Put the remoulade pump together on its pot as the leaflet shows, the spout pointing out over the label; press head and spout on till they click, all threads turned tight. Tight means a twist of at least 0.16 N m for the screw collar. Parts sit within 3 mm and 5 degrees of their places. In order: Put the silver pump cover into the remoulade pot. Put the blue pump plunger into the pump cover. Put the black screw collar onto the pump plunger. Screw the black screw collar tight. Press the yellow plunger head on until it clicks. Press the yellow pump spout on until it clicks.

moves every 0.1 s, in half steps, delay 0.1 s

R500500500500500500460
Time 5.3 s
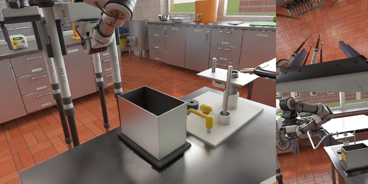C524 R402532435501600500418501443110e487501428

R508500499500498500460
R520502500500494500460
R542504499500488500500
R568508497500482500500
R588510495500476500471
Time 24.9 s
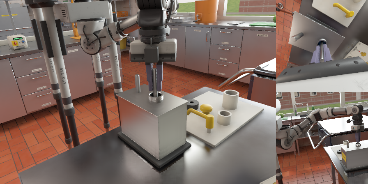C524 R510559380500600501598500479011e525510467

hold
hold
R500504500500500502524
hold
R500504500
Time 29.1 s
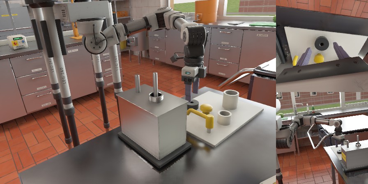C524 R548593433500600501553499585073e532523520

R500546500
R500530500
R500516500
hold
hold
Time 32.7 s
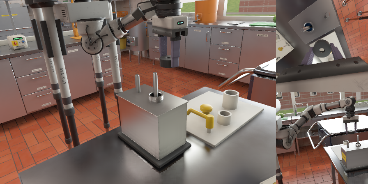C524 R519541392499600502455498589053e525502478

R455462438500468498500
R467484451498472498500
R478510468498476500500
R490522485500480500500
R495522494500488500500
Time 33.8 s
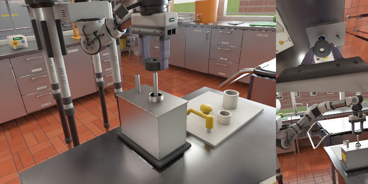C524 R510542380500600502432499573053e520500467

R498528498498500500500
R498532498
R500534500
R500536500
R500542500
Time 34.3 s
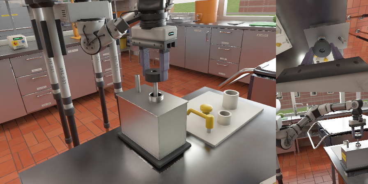C524 R510549380500600501432499573053e522502468

R500548500
R500544500
R500532500
R500524500
R500518500
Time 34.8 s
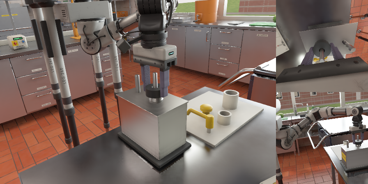C524 R510561380500600501432500573053e524507468

R500510500
hold
hold
R500504500500546500500
R500504500500592500500
R500504500500610500500
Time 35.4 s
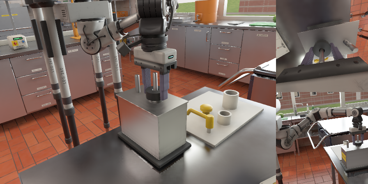C524 R510562380500600501442499581053e525508468

R500504500500612500500e510530495
R500504500500610500500
R500502500500610500500
R500502500500612500500
R500502500500612500500
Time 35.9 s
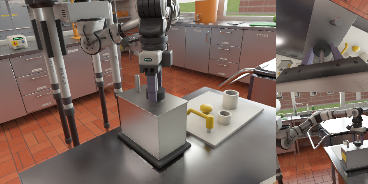C524 R510562380500600501550499587053e527516467

R500502500500610500500
R500502500500610500500
R500502500500610500500
R500502500500610500500
R500502500500610500500e500498498
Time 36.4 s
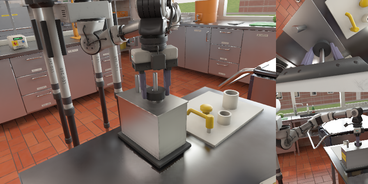C524 R510562380500600500600500501053e528521466

R500502500500610500500
R500502500500610500500
R500502500502610500500e500506496
R500502500500610500500e496486498
R500502500500610500500
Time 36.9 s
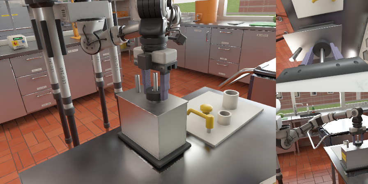C524 R510562380500600501551501414053e528520466

R500502500500608500500
R500502500500608500500
R500502500500610500500e498490498
R500502500500610500500
R500502500500610500500
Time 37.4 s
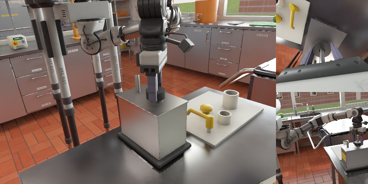C524 R510562380500600501452500412053e528520466

R500502500500610500500
R500502500500610500500
R500502498500602500510
R500502498500564500508
hold
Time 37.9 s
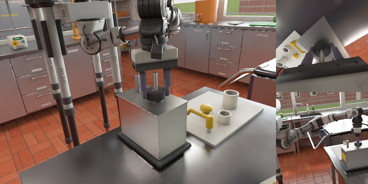C524 R510562380500600501400500490053e528524465

hold
hold
hold
R500498502500492500500
R500500502500454500500
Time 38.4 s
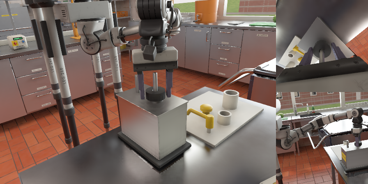C524 R510563380500600501400500494061e528524465

R500500500500414500500
R500500500500396500500
R500500500500392500500
R500500500500390500500
R500500500500390500500
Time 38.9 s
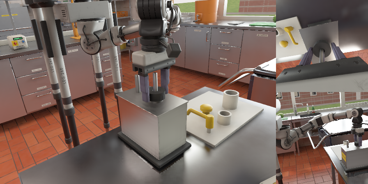C524 R510562380500600501439501421061e528520466

R500500500500392500500
R500500500500392500500
R500500500500392500500
R500500500500392500500
R500500500500392500500e492472505
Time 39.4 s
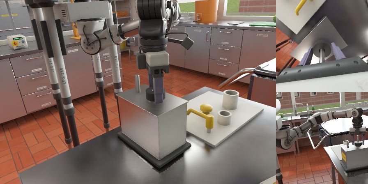C524 R510562380500600501537501407061e527515467

R500500500500392500500
R500498500500392500500
R500500500500392500500
R500500500500392500500e500500502
R500500500500392498500
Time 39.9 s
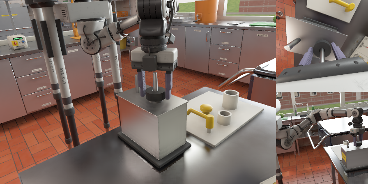C524 R510562380500600501599500483061e525510468

R502500500500390498500e502504500
R500498500500390500500e504508500
R500502500500392500500
R500502500500392500500e498496502
R498498500500392500500e500502500
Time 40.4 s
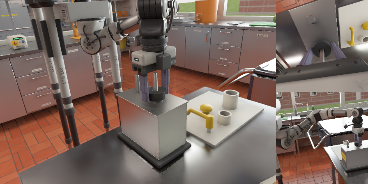C524 R510563380500600501565499576061e525509468

R500500500500400500500
R500500500500438498500
R500500500500478498500
R500500500500496500500
R500500500500500500460
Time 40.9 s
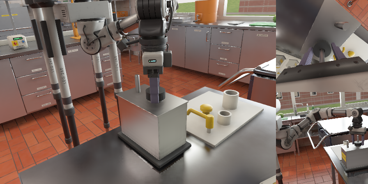C524 R510562380500600501511499599061e524508468

R500500500500500500460
R500500500500500500460
R500500500500500500460
R500500500500502500490
R500500500500502500490
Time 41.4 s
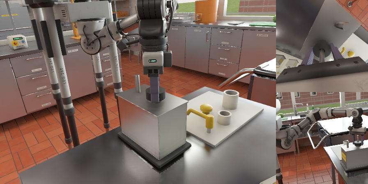C524 R510562380500600501511499599052e524508468

R500500500500508500490
R500500500500546500500
R500500500500586500500
R500500500500604502500
R500500500500608502500
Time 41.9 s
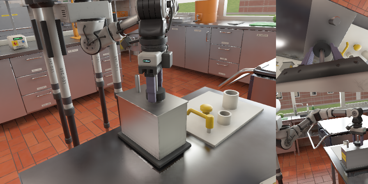C524 R510562380500600501553499585052e526511467

R500500500500608500500
R500500500500608500500e507530493
R500500500500608502500
R500500498500608500500
R498500500500610500500
